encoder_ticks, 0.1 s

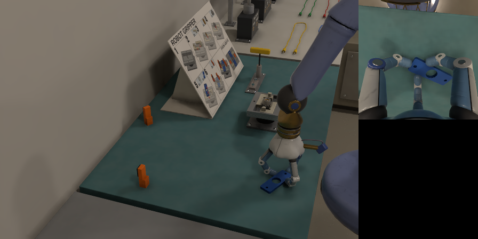R joints -4 13 11 142 -6 26 -44, 332 71 -1, -1 0 -100, 44 90 0, 32, tips 0 -22 131, 22 11 132, -22 11 132. Torso joints 527. Camera 235 1071 817, 32 -78 -54, -94 -35 -4
2006,2198,2177,3661,1985,2340,1549,32,0,-22,131,22,11,132,-22,11,132,527

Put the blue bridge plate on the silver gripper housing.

2011,2178,2183,3659,1994,2361,1540,17,0,-17,128,10,6,126,-10,6,126,527
